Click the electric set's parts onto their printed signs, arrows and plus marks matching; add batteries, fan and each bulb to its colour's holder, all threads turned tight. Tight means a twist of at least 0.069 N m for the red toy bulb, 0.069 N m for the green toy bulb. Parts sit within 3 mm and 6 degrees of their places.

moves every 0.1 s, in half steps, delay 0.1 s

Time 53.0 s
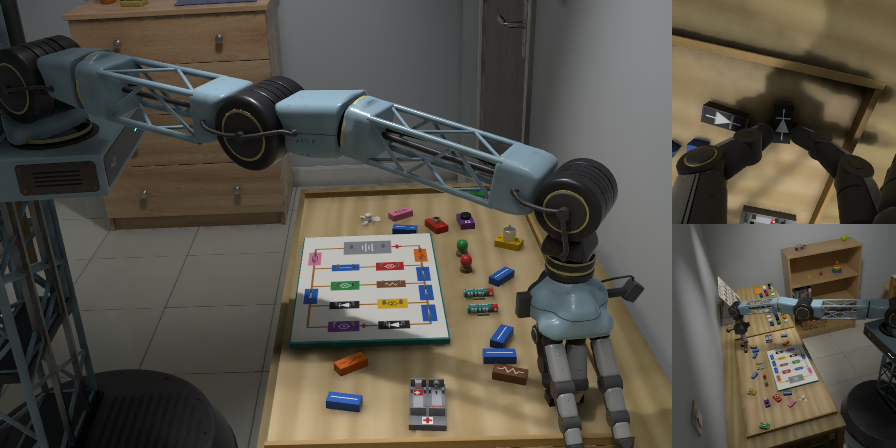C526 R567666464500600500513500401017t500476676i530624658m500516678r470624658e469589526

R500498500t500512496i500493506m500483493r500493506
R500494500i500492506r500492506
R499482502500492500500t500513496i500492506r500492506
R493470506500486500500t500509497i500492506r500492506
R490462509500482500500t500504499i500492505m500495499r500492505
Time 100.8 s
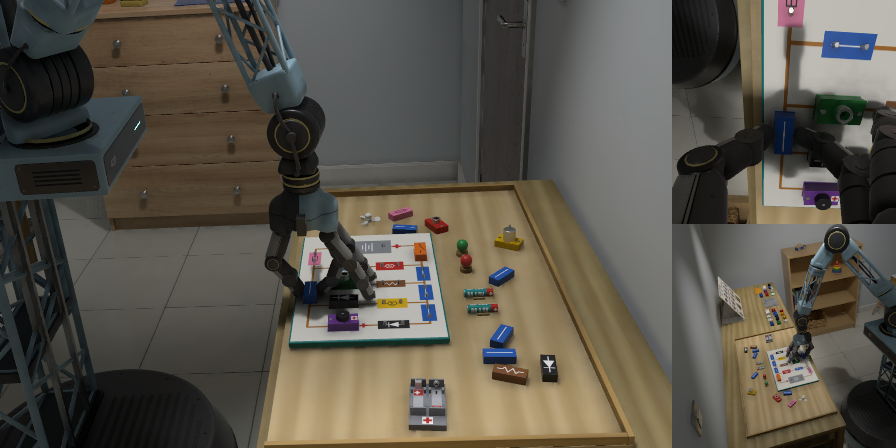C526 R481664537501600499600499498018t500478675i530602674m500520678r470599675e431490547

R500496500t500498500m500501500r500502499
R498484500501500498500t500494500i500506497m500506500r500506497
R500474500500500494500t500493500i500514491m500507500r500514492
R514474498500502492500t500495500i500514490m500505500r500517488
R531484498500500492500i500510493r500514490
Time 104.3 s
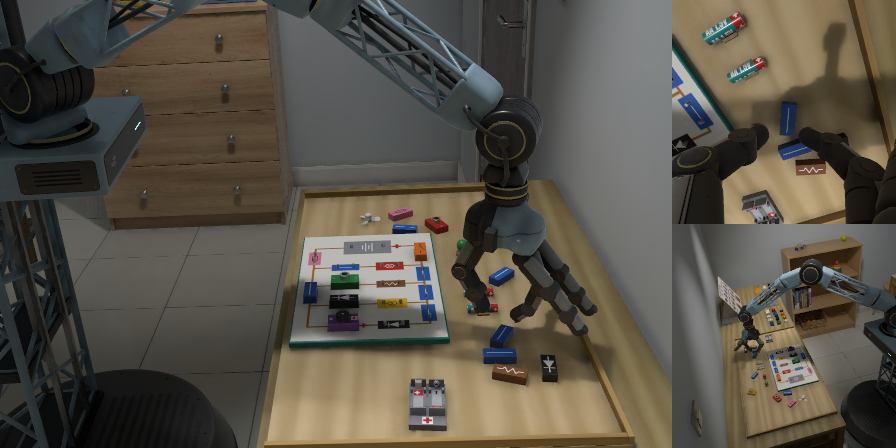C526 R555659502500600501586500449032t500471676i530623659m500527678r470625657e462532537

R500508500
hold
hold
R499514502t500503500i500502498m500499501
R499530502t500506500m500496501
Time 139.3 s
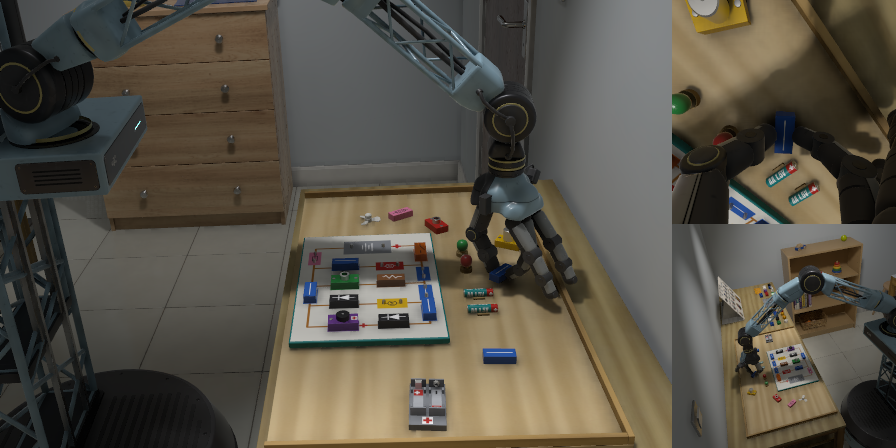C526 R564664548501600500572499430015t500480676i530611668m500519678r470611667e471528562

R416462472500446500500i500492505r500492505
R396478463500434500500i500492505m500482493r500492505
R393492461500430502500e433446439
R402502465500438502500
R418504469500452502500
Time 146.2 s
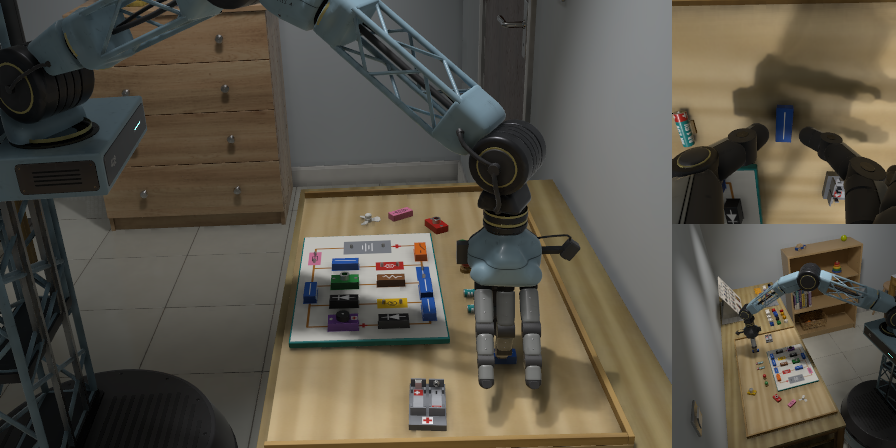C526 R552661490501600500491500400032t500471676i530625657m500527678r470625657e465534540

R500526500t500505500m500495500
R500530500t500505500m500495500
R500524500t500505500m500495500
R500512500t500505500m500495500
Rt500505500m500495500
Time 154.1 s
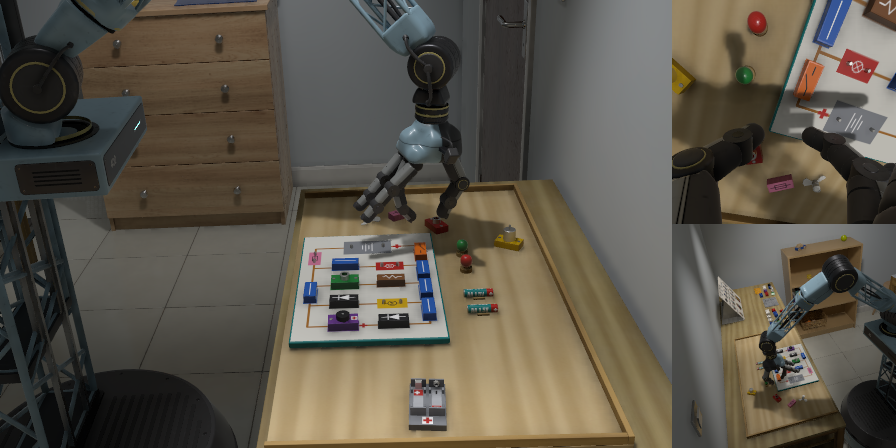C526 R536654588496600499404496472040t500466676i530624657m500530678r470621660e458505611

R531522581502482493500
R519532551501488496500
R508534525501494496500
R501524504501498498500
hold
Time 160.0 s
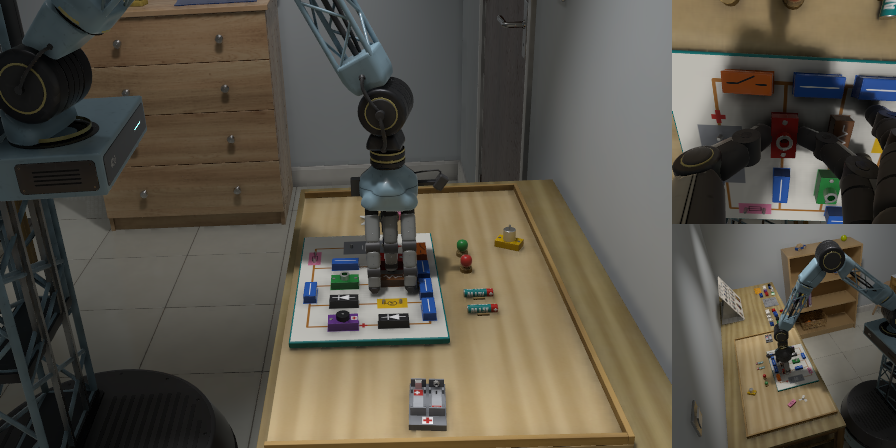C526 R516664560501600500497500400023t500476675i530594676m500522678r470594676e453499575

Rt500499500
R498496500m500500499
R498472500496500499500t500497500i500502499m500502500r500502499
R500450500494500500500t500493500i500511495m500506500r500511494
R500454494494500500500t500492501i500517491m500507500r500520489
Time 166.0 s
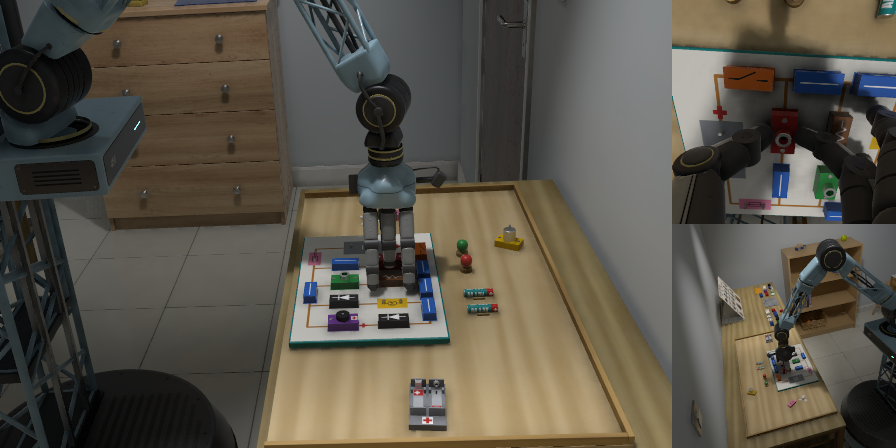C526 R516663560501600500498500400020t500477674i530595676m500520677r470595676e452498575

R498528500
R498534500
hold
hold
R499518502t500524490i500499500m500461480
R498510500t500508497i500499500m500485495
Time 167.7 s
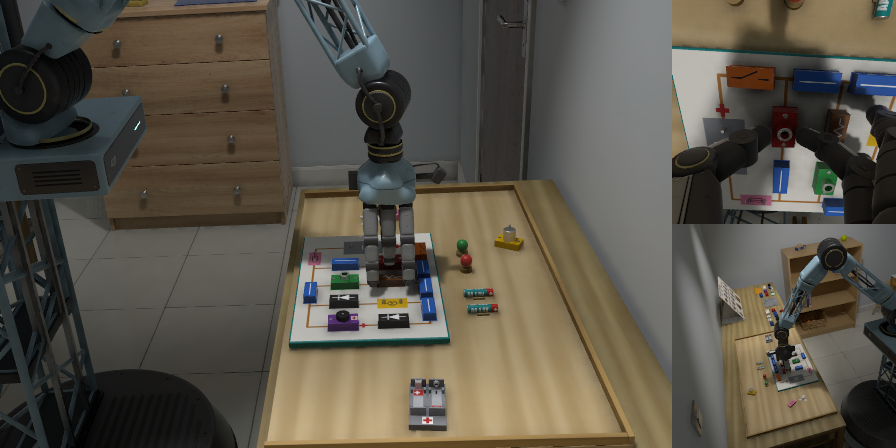C526 R516660560501600500498500400025t500474674i530596676m500522677r470595676e450496575

Rt500498502i500517490m500504501r500517491
R500500500t500498501i500516490m500504501r500517490
Rt500498501i500516489r500516489
Ri500513490r500513490
Rr500509493
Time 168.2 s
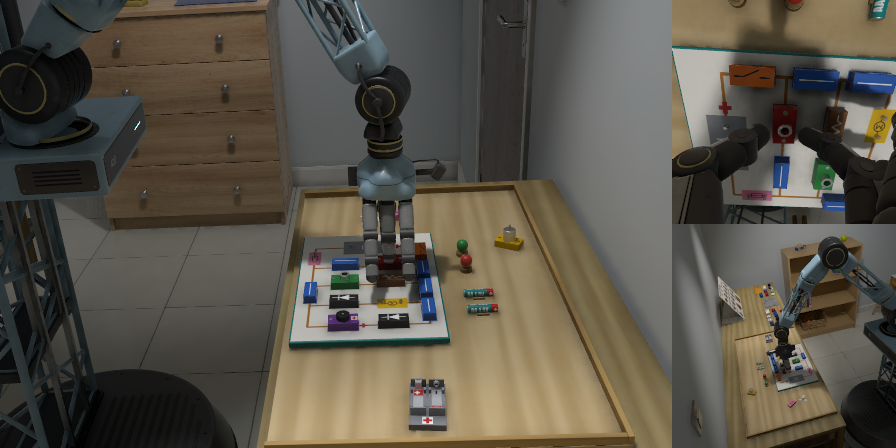C526 R515659560501600500498500400031t500472675i530618662m500526678r470618663e450496576

Rt500503500i500504497m500497500r500505495
Rt500505500m500495500
hold
Rt500504500m500495500r500501499
Rm500496499
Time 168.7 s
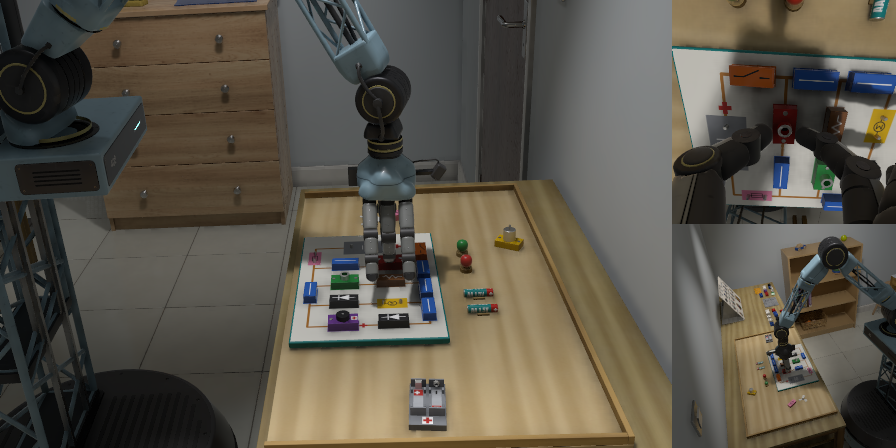C526 R515659560501600500498500400022t500476676i530624657m500521678r470624657e450496576

Rt500513495i500496504m500480492r500498502
Rt500502500i500501500m500499500r500500501
Rt500508498i500498502m500490497r500498502
R500500500t500515494i500496503m500477489r500494505
Rt500497502i500501499m500507503r500501499
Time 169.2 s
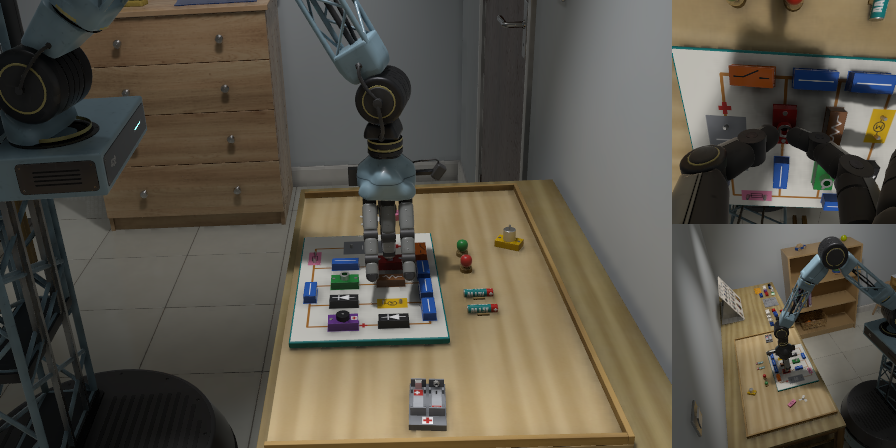C526 R515659560501600500498500400004t500484674i530623659m500512675r470623658e450496575

R500502502t500492503i500504496m500510504
R501506504t500488505i500505496m500512504r500504497
R500514500t500492503i500505496m500504501
R500520498t500497501
R498524500t500500499i500501498
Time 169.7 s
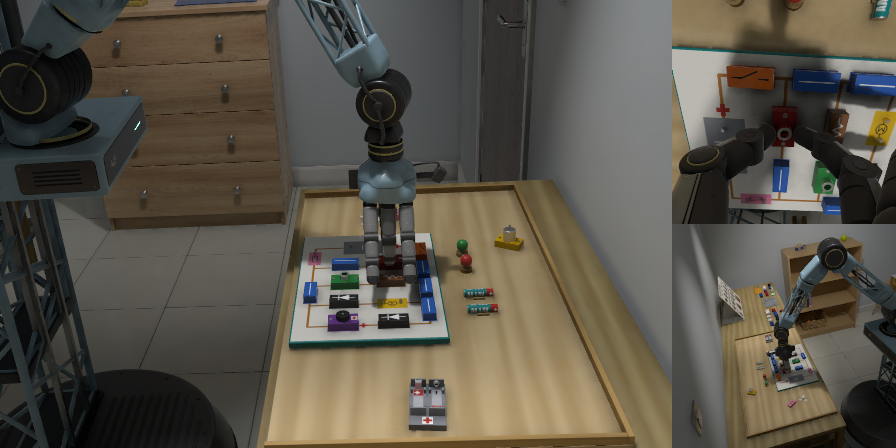C526 R516661560501600500498500400018t500478676i530624658m500520679r470625656e451497575

R498528500t500501500i500502498m500499500
R500532500t500501500m500498500
Rt500505498i500502498m500491497r500499501
R499518496t500507498i500499500m500488497r500497502
R498518499t500508498i500499501m500487496r500496503
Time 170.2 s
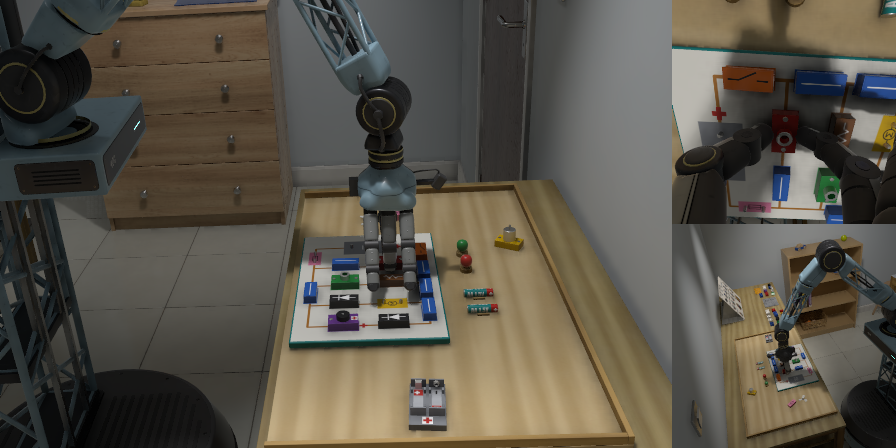C526 R516664560501600500498500400023t500476676i530621660m500523678r470624657e453499575

R498518499t500509498i500499500m500487496r500496503
R498514500t500505499i500502499m500493498r500500501
R498508500t500499500m500500501r500502498
R498504500i500498502m500501500
R498502500t500499500
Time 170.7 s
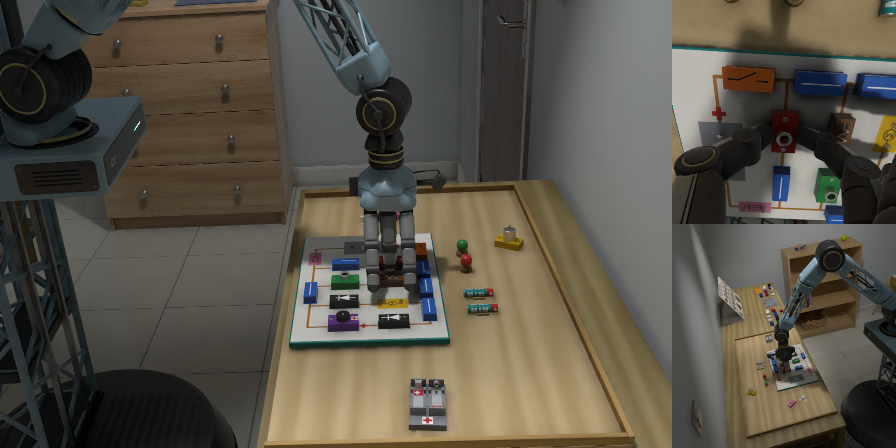C526 R516664560501600500498500400024t500475676i530620661m500523678r470621659e452499575

R498500500500498500500t500499500i500499501m500501500r500501500
Rt500498500i500502498m500501500r500500501
R498486500498500500500t500494500m500505500r500500501
R500462502496500501500t500491500i500504496m500508500r500500499
R500454498494500500500t500494500i500504496m500506500r500501499
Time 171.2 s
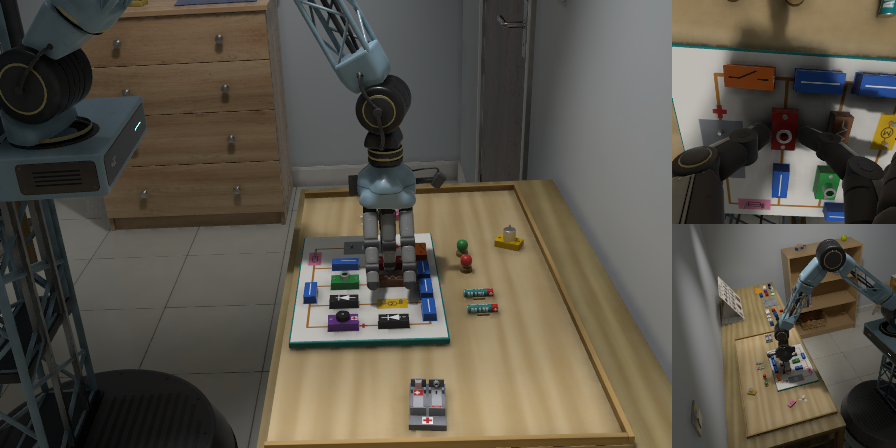C526 R515662560501600499498499400032t500471676i530619661m500527678r470622659e452498575

R498470486494500500500t500497500i500504497m500503500r500502498
R500488477494500501500i500503498
R501496471494500501500
R501500471
R500504477498500500500e503504487
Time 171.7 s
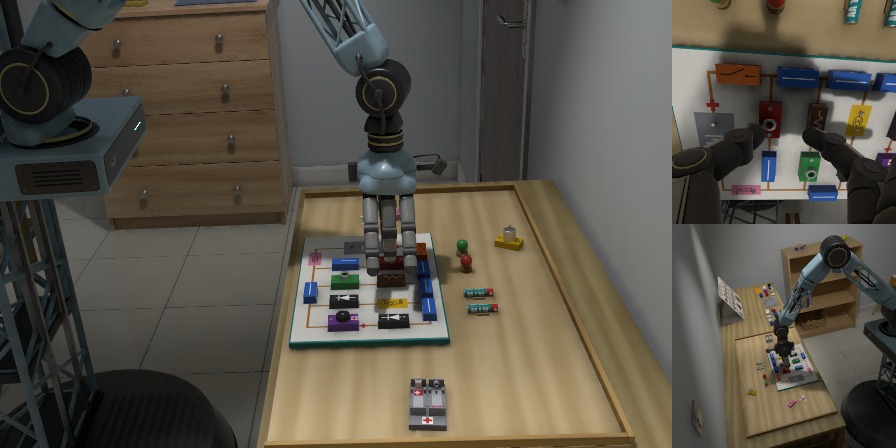C526 R515656555501600494499494400040t500467676i530625657m500531678r470624657e449494579

R500512484e505508488
R499520494e511512495
R500526500e516514498
R500534500e520520499
R499540496e521522503
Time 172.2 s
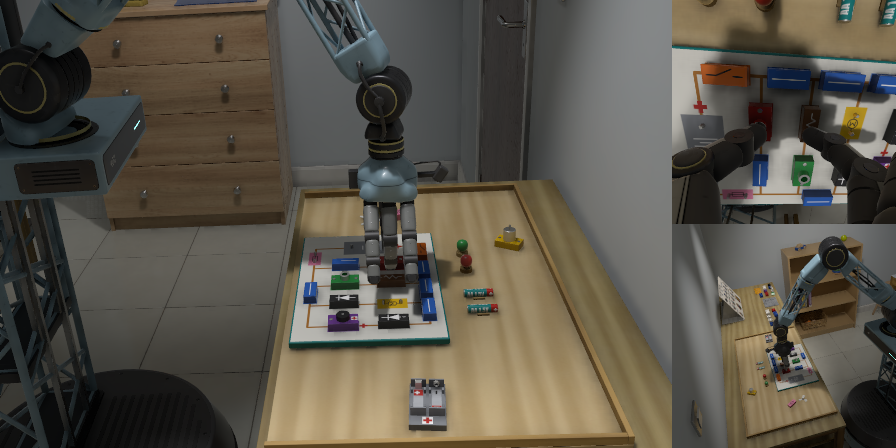C526 R516658553501600495499495400038t500469674i530624657m500531678r470624657e450496576

Rt500496503e520520507
hold
R499536494492502500500t500495505
Rt500494505
hold
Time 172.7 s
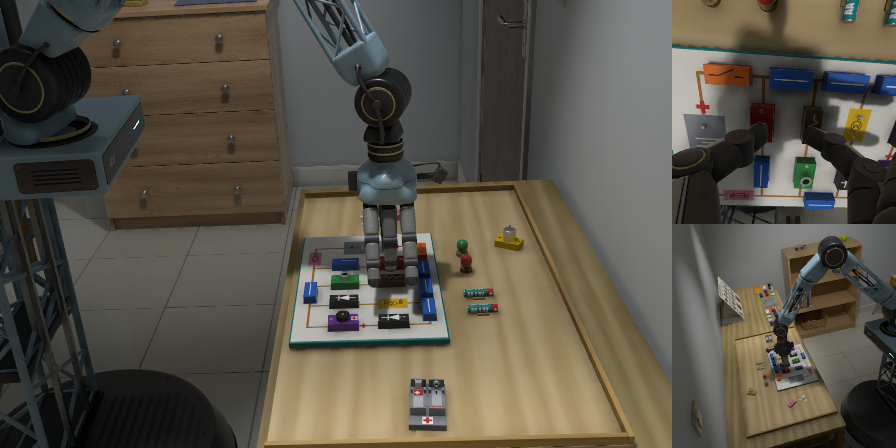C526 R516659553502600497499497400037t500470673i530624657m500531678r470624657e450496573

R500522494t500495503m500499500
R499498494t500499501i500499501m500494498r500499501
R506478500490498502500t500498502i500500499m500499500r500501500
R519462510492490500500t500500501
R543462522496480499500i500502498
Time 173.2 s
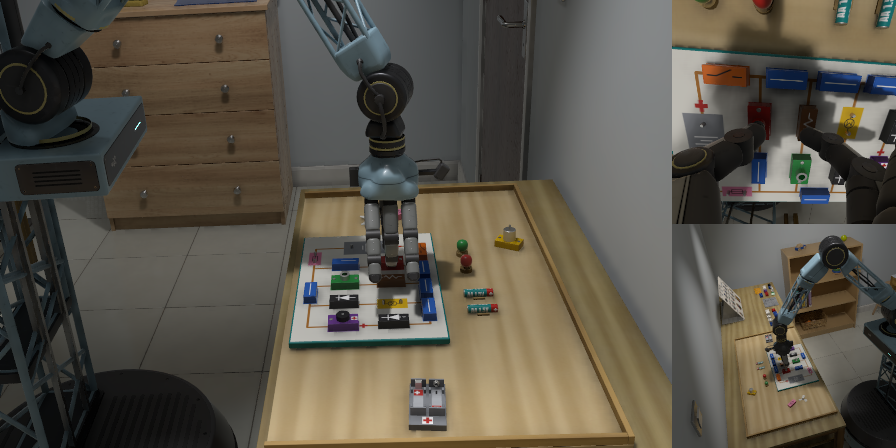C526 R517656553501600495500495400037t500467676i530622659m500528678r470625657e449495576

R574478533500466500500i500503497
R598494543502454501500i500503497e532534490
R607500549502446501500i500505496e539544484
R607500549504442501500i500503497r500502498
R608500551504438501500
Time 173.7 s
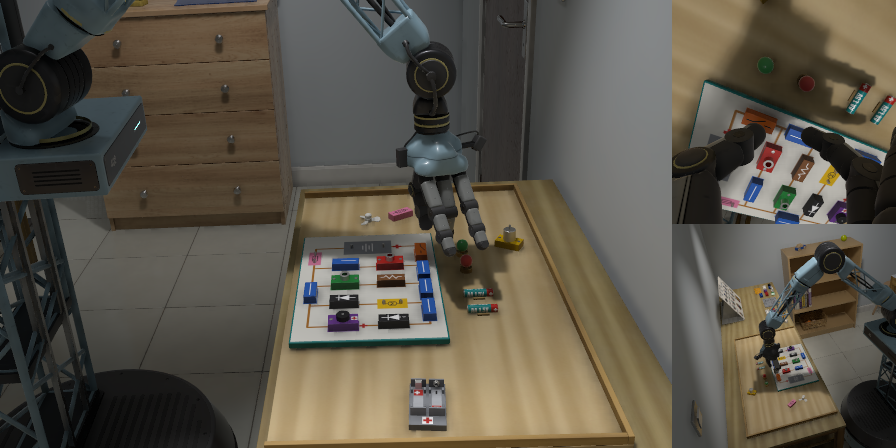C526 R542651565502600497543496410038t500467676i530621660m500529678r470623658e456503575

R607500549504440501500i500505496
R607500549504442499500i500503497
R600502545502450500500
R588506539502462500500i500505496
R566512531502474500500i500503497
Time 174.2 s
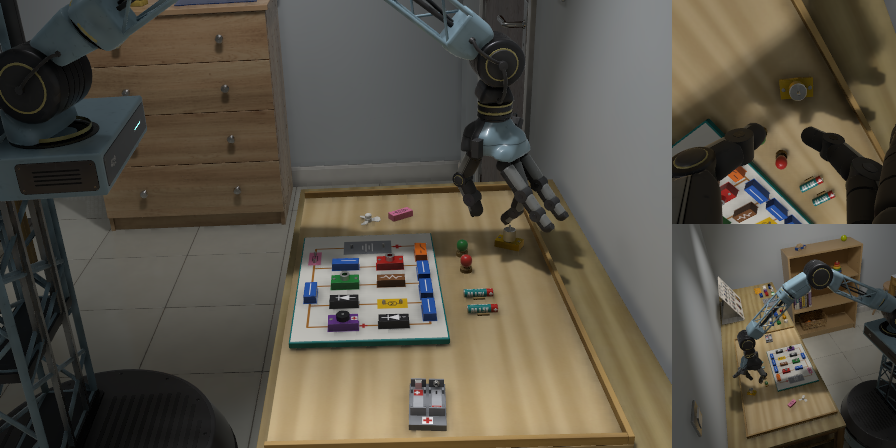C526 R568651578501600500581499441038t500467676i530620661m500529678r470623659e470521575

R537524517502484500500
R516524506502492500500i500505496
R504514501i500503497
R502502500500500498500i500505496
Ri500505496
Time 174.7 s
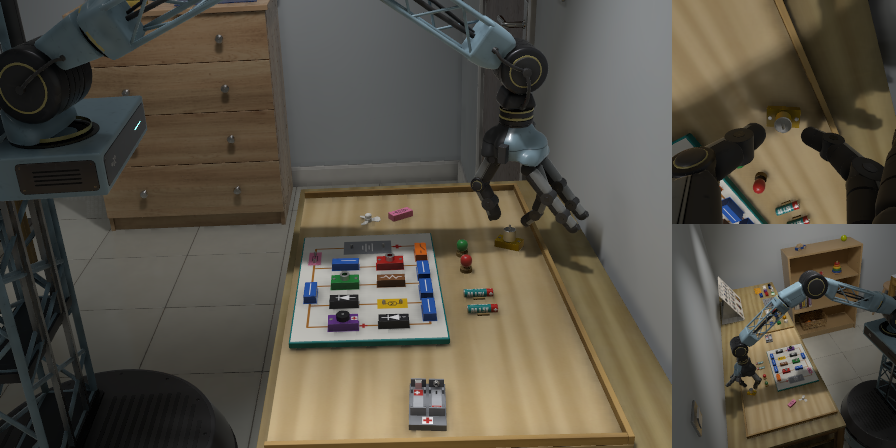C526 R574655580500600501585500448039t500467676i530621661m500529678r470623659e473528575

Ri500505496
R498508499t500504500m500496500r500502498
R498518500t500506500m500495500
R500528500t500506500m500495500
R500530500t500506500i500501499m500495500
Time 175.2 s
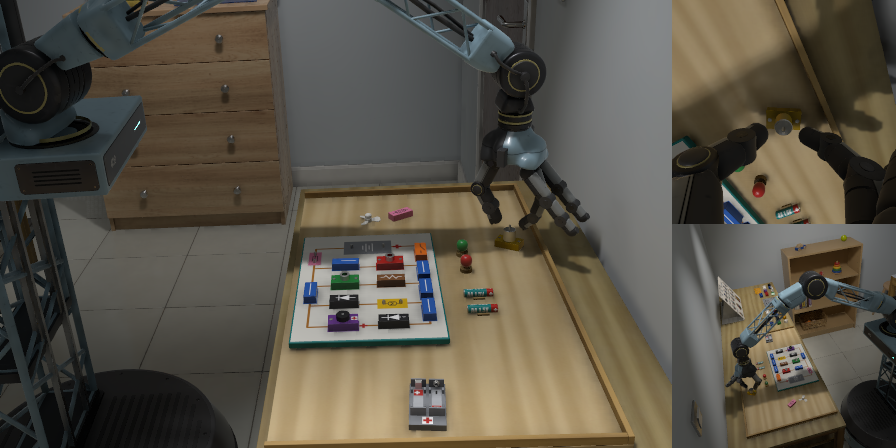C526 R574658580501600500585499448031t500471676i530624658m500526678r470622659e474528575

R500526500t500506500m500495500
R500522500t500506500m500495500
R500518500t500506500m500495500
Rt500501499m500499499
Rt500505498i500500499m500492497r500501499
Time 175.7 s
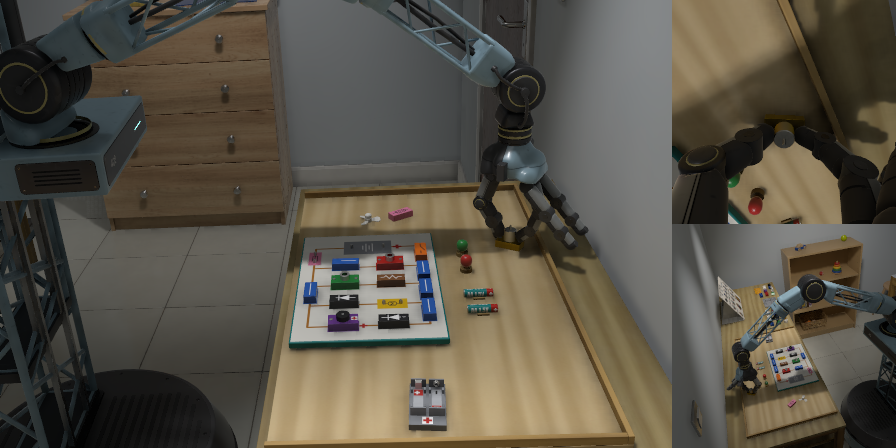C526 R574664580501600500585499448020t500478677i530623658m500521678r470622659e476532575

Rt500509496i500496503m500486494r500497502
Rt500512495i500493506m500482493r500493505
Rt500511496i500493505r500492506
Ri500495504m500483494r500495504
Ri500495503r500498501
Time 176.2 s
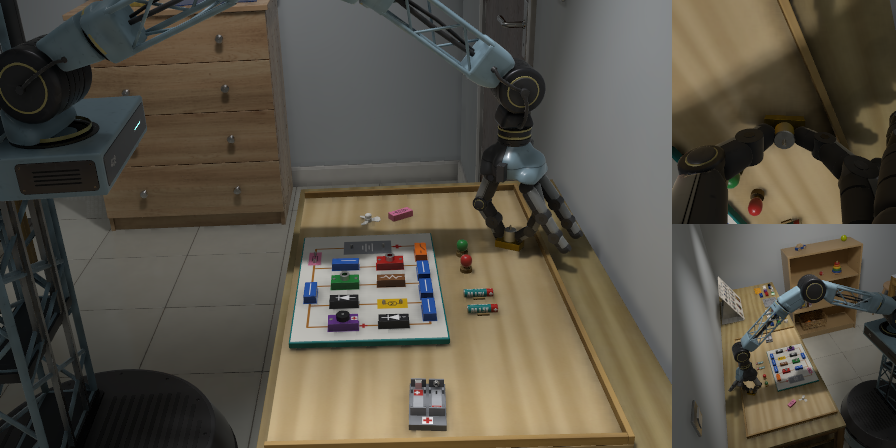C526 R574664580501600500585499448017t500479675i530613667m500520677r470610669e476532575

Ri500494504
hold
Ri500494504r500503498
hold
hold
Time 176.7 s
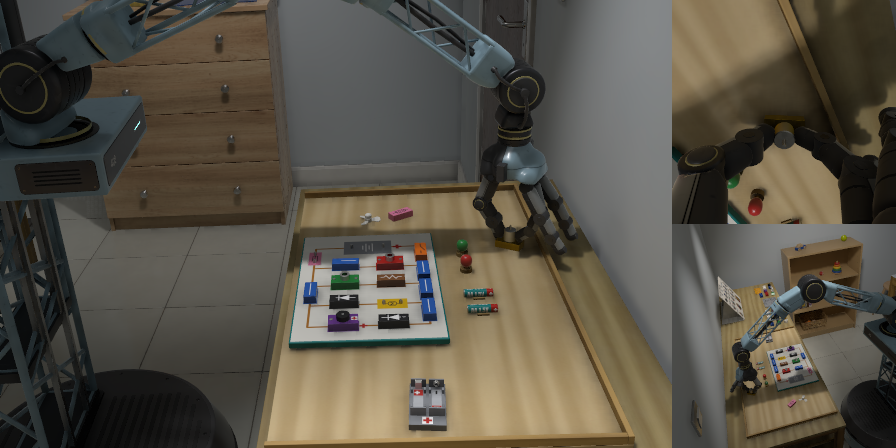C526 R574664580501600500585499448017t500479675i530605672m500520677r470604673e476532575

R497476497500498500500i500499500r500503498
R492454492500496500500e482470488
R471438476500492500500e469448475
R449442455500488500500i500497501
R430458437500482500500i500496502
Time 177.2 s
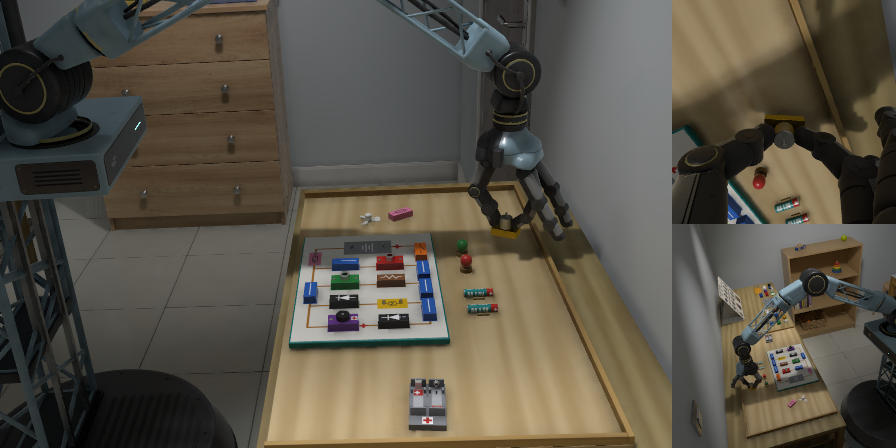C526 R568653575501600500588499453017t500479675i530602673m500520677r470605672e469522571

R418478428500480500500i500495502
R413494425500478502500i500495502
R413498425500478502500
R415500427500478502500
R413500425500478502500
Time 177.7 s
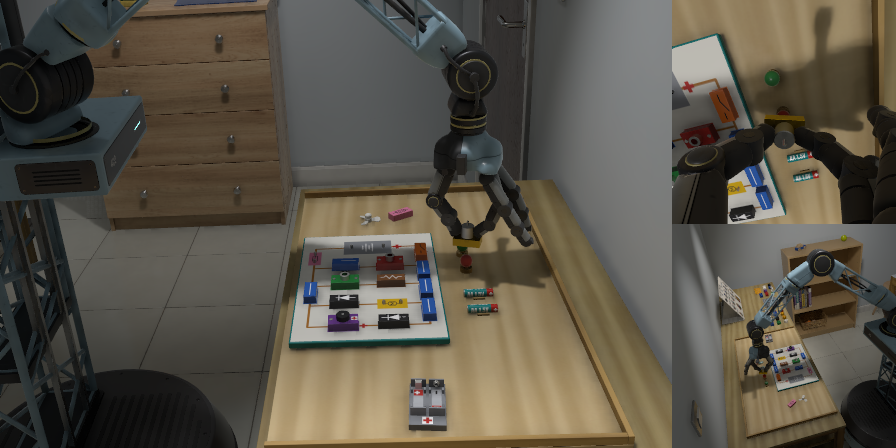C526 R548651557502600500595498469017t500479675i530596676m500520677r470605672e458510560

R413500425500478502500
R413498425500478502500e445470446
R416500429500478502500e445474446
R418502428500482500500e449478453
R429512440500486500500e459488461
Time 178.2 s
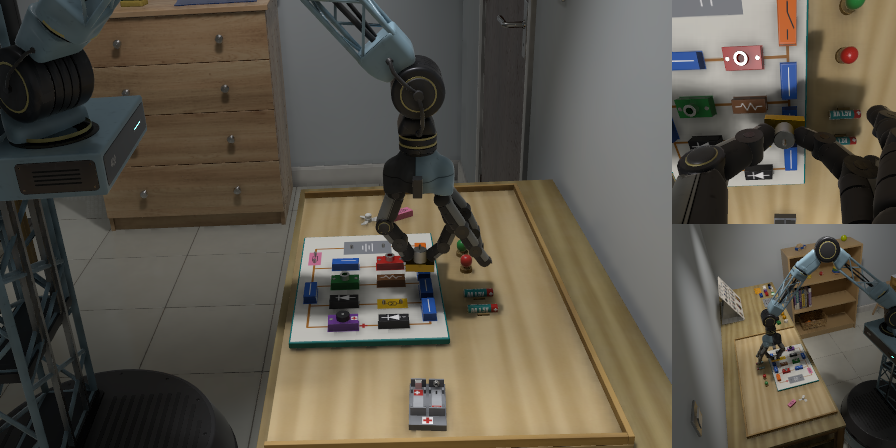C526 R525651537501600500599499490017t500479675i530596676m500520677r470605672e444501546

R445522452499488502500
R466532471
R486534487500498502500
R495522497500498500500
hold
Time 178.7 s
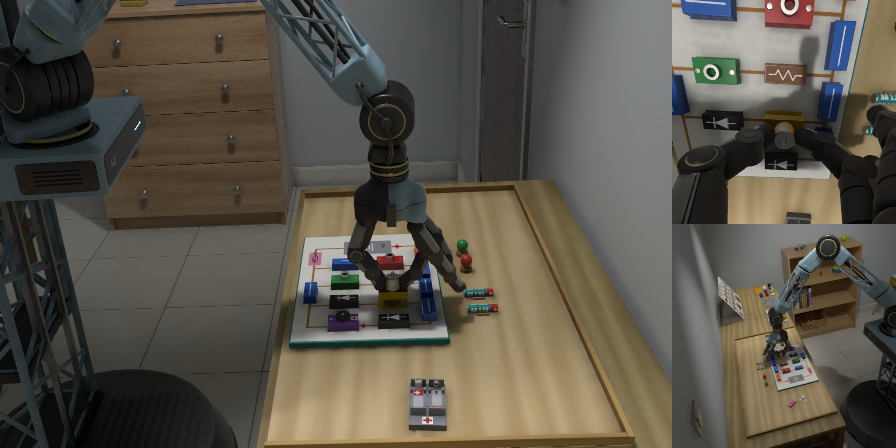C526 R515658528501600500600499497017t500479675i530596676m500520677r470605672e439501539

hold
R500498500
Rt500513495m500480492r500504498
R498502500t500519492m500471487
R498504500t500520491m500470486
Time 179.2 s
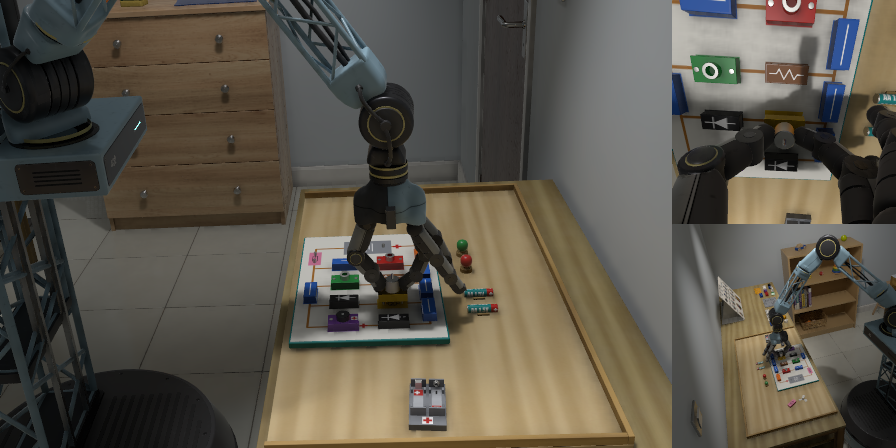C526 R515658528501600500600499498017t500479675i530596676m500519677r470606671e439501538

R498506500r500499500
R500504500i500499501r500497502
R500508500r500496502
R500512500r500496502
R500518500
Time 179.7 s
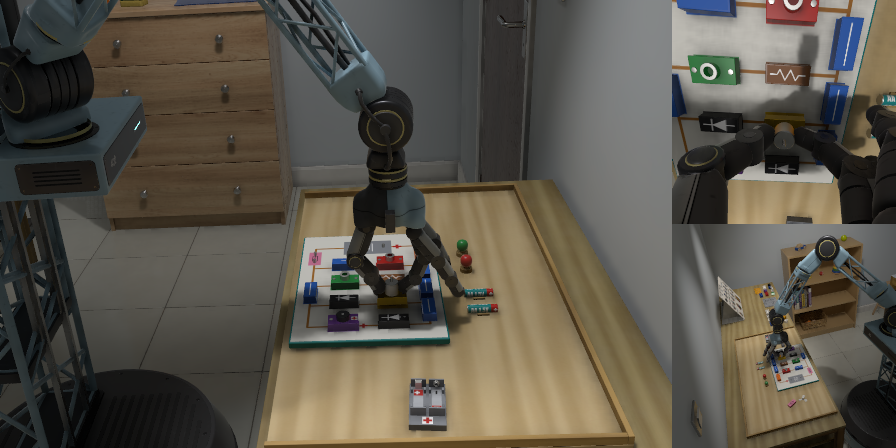C526 R515660528501600500600499498017t500479675i530595676m500519677r470604672e440502538

R500520500r500496502
R500528500
R498536500r500496502
R498536500
hold
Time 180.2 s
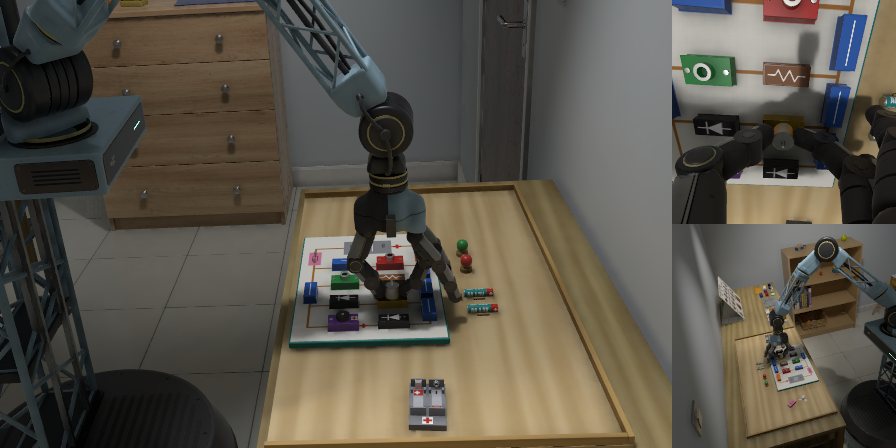C526 R515661528501600500600499498017t500478675i530595677m500518675r470598675e441504538

Rr500498501
hold
R496530501t500516494m500478492
R496516501t500506498m500492498r500501500
R496500501t500499500m500500501
R496494501
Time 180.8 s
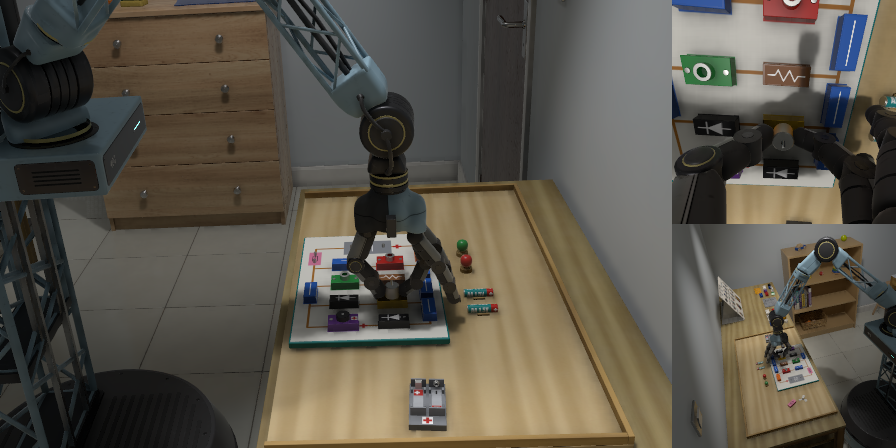C526 R515661528501600500600499498017t500477675i530595677m500518675r470597676e441503538

R498494500t500498500m500500499
Rm500499499
R500494500t500497500m500501499
R498478500t500493500i500510495m500507500r500508495
R498464500t500489501i500517491m500513501r500517489
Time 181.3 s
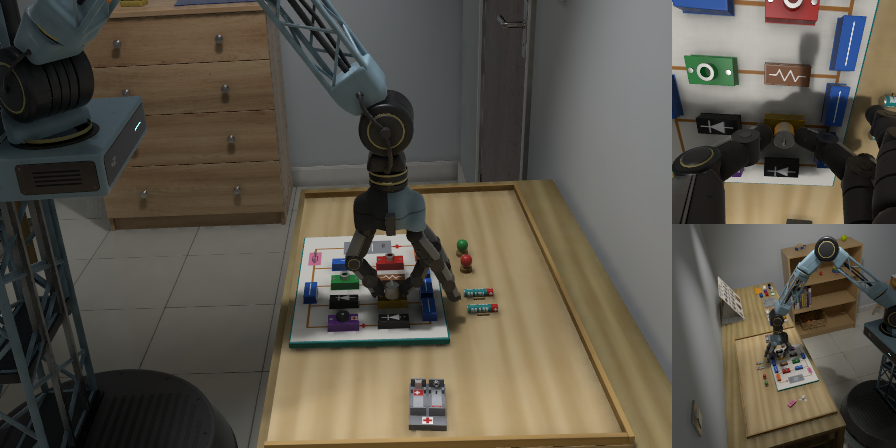C526 R515660528501600500600499498023t500475675i530595677m500521676r470598676e440502538

R500458500t500487501i500517490m500516502r500518488
R501460496500498500500t500486501i500513491m500514502r500515490
R502462483500490500500t500487500i500510493m500512501r500511491
R503466464500480500500t500487500i500511491m500511500r500507494
R508478432500460500500r500505496e474516445
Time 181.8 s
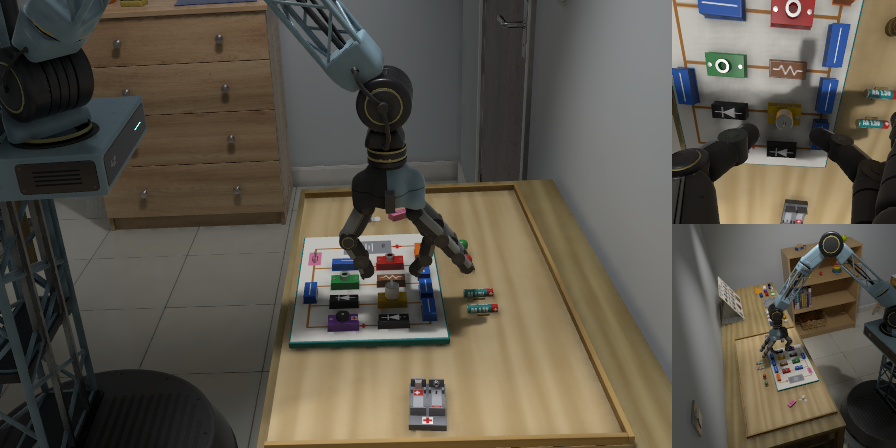C526 R515649525501600500600499503062t500457676i530619662m500542678r470621660e434497538

R512490400500442500500i500505496
R513498387502432500500i500505496r500501499
R514500391502428500500i500503497
R513502398500426498500m500501500
R511502398500428498500i500502498
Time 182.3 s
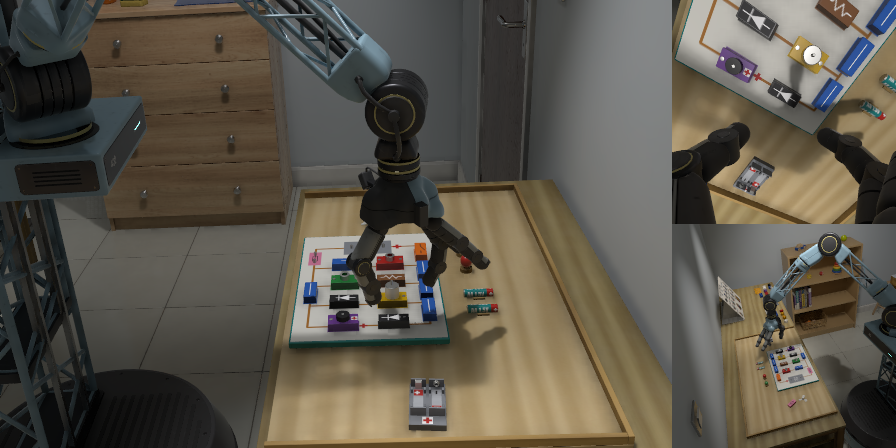C526 R518647502501600501586499551074t500450676i530624658m500548678r470624657e428506521

R512504400500428498500
R511508398500430498500
R512514400500432500500
R509530413500440500500e494576446
R508546434500452498500
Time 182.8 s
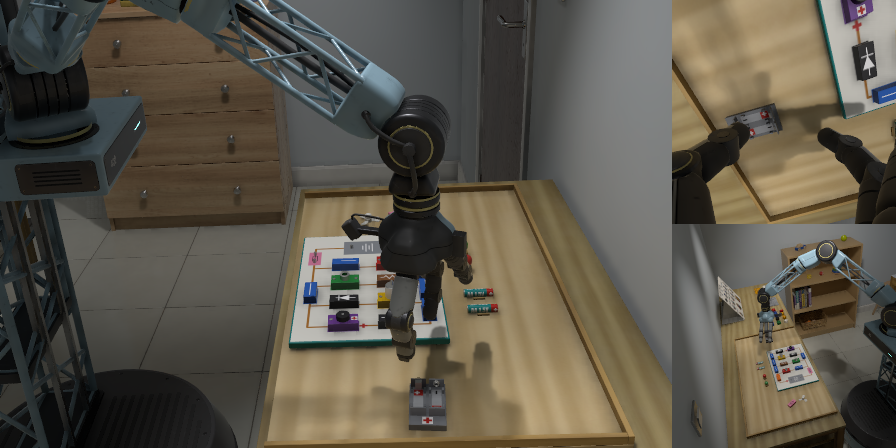C526 R521648475501600502536498593075t500450676i530623658m500548678r470624657e424522503

R505552462500470498500
R502544485498484499500
R502524500498492499500
R500508502
hold
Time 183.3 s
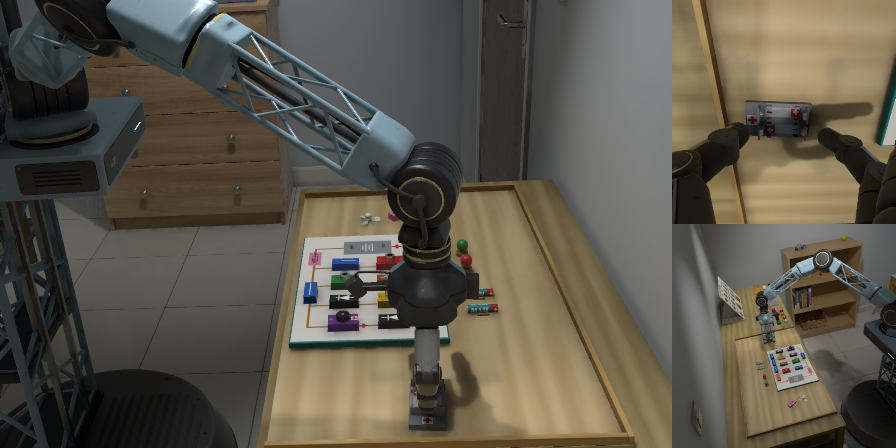C526 R522659465501600502510497599075t500450676i530623658m500548678r470624657e425535496

hold
R500512500t500502500i500502498m500498500
R500526500t500505500m500495500
R500532500
R500526500t500505500i500502498m500495500
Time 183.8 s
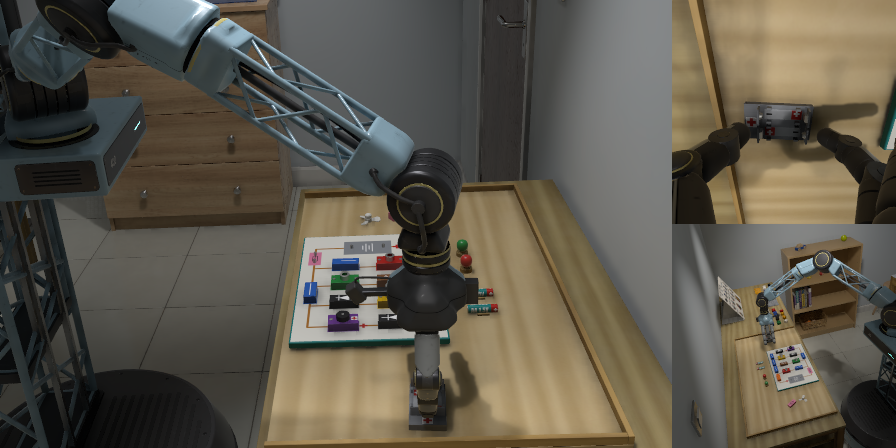C526 R522662465501600502510498599072t500451676i530623659m500547678r470624657e425537496

Rt500505500m500495500
R500504502t500505500m500495500
Rt500501500m500499500
Rt500504499i500502498m500493499r500499501
Rt500509498i500498501m500486497r500493506
